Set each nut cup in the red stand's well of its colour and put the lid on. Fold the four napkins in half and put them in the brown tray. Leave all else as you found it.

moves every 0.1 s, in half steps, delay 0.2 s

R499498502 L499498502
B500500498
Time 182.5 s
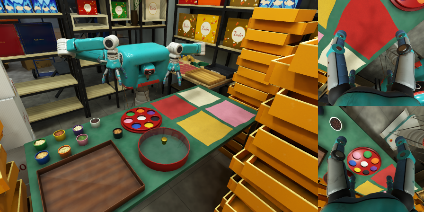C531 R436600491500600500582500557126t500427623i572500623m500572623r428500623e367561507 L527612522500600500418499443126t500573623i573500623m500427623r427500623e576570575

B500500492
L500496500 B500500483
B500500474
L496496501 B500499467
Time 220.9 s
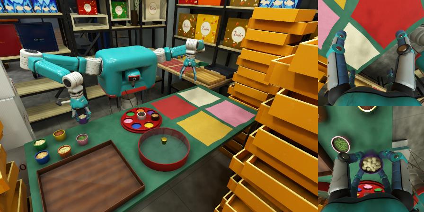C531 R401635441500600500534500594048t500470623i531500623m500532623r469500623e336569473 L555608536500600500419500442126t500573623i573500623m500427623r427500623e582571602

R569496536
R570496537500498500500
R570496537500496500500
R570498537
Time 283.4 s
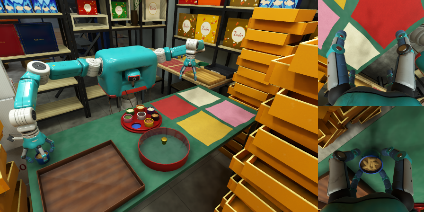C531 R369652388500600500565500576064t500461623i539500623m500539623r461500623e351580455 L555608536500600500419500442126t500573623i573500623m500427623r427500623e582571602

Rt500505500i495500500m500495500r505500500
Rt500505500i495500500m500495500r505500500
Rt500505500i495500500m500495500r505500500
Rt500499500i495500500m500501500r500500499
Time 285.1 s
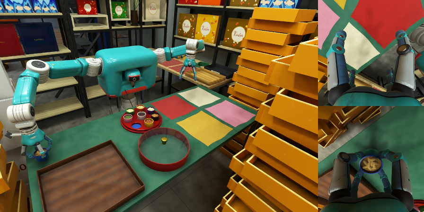C531 R369646388500600500565500576048t500470623i531500623m500532623r468500623e350578456 L555608536500600500419500442126t500573623i573500623m500427623r427500623e582571602

R537454524500496500500
R555480536500492500500
R565494541500492500500
R567496542502492499500
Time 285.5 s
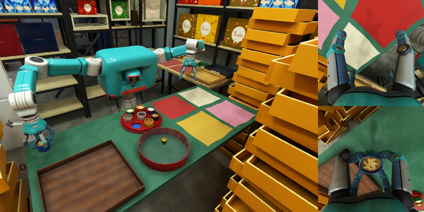C531 R375635391500600500563500578048t500470623i531500623m500532623r468500623e349574458 L555608536500600500419500442126t500573623i573500623m500427623r427500623e582571602

R568496544502492499500
R567498542500492500500e508490498
R565498543500492500500
R565496543500492500500
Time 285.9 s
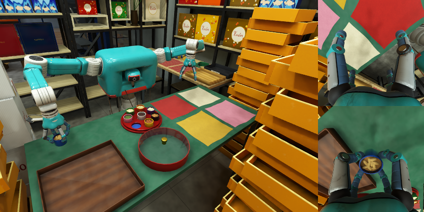C531 R389635400500600500558500581048t500470623i531500623m500532623r468500623e348573459 L555608536500600500419500442126t500573623i573500623m500427623r427500623e582571602

R565496543502492499500
R567496542502492499500
R565498543500492500500
R565498543499492498500
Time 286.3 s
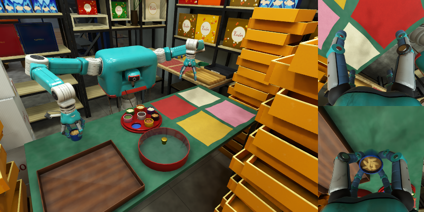C531 R404635409500600500553500585048t500470623i531500623m500532623r468500623e351572458 L555608536500600500419500442126t500573623i573500623m500427623r427500623e582571602

R565496541499492498500
R565496543500492500500
R565496543502492499500e538492482
R565496541502492499500
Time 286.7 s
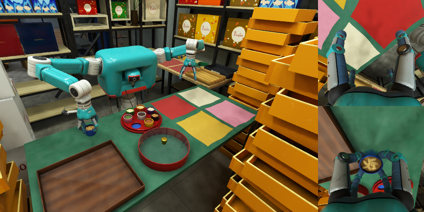C531 R418635418500600500548500588048t500470623i531500623m500532623r468500623e356572455 L555608536500600500419500442126t500573623i573500623m500427623r427500623e582571602

R565496541500492500500
R565498543500492500500
R565496541500492500500
R565496543500492500500
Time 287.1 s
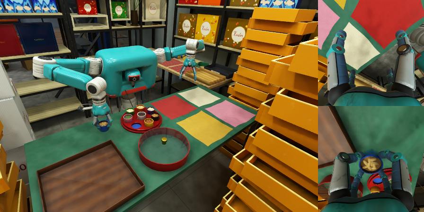C531 R433635427500600500543500590048t500470623i531500623m500532623r468500623e364571451 L555608536500600500419500442126t500573623i573500623m500427623r427500623e582571602

R565496541500492500500
R567496541500492500500
R565496541499492498500
R565498541499492498500e562498492
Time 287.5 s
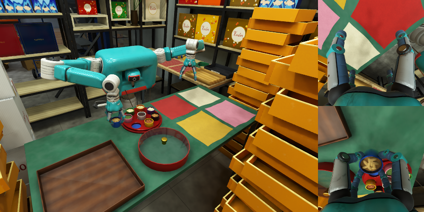C531 R447635435500600500537500593048t500470623i531500623m500532623r468500623e375571447 L555608536500600500419500442126t500573623i573500623m500427623r427500623e582571602

R565498541500492500500e565494495
R565498541500492500500
R560502540500492500500
R552508534500494500500
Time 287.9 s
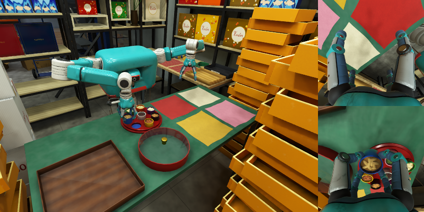C531 R462636444500600500532500595048t500470623i531500623m500532623r468500623e389570445 L555608536500600500419500442126t500573623i573500623m500427623r427500623e582571602

R532520522
R511530507
R501526502499500498500
R499516502
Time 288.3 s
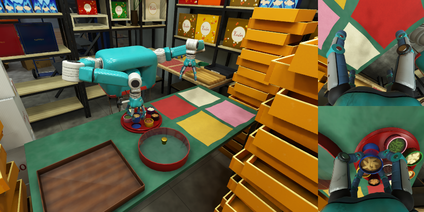C531 R471639450500600500528500596048t500470623i531500623m500532623r468500623e400572445 L555608536500600500419500442126t500573623i573500623m500427623r427500623e582572602

R499506502
R498500501
hold
hold
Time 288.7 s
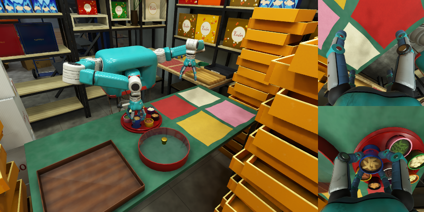C531 R471643450500600500528500596048t500470623i531500623m500532623r468500623e401574444 L555608536500600500419500442126t500573623i573500623m500427623r427500623e582572602

R498504501
R498510499
R498514501
R498516501
R499518502
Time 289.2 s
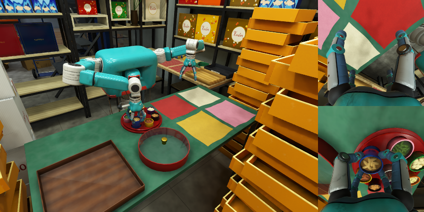C531 R471645449500600500528500596048t500470623i531500623m500532623r468500623e401575444 L555608536500600500419500442126t500573623i573500623m500427623r427500623e582572602

R498516501
R498512501
R498506501
R501502502
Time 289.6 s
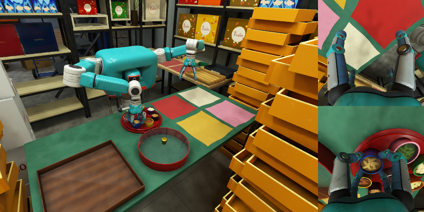C531 R471649449500600500528500596048t500470623i531500623m500532623r468500623e401577444 L555608536500600500419500442126t500573623i573500623m500427623r427500623e582572602

hold
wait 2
Rt500505498i494500498m500493498r507500498
Rt500499500i499500500m500499500r501500500
Rt500498500i501500500m500501500r499500500
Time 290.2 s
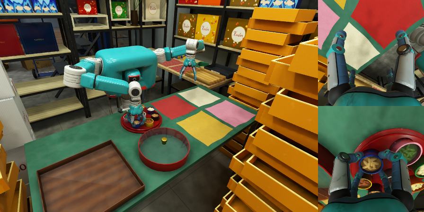C531 R471650450500600500528500596049t500469623i531500623m500532623r468500623e401578444 L555608536500600500419500442126t500573623i573500623m500427623r427500623e582572602

R498498501t500497500i503500500m500503500r497500500
Rt500497500i504500500m500504500r496500500
Rt500495500i505500500m500505500r495500500
Rm500503500r497500500
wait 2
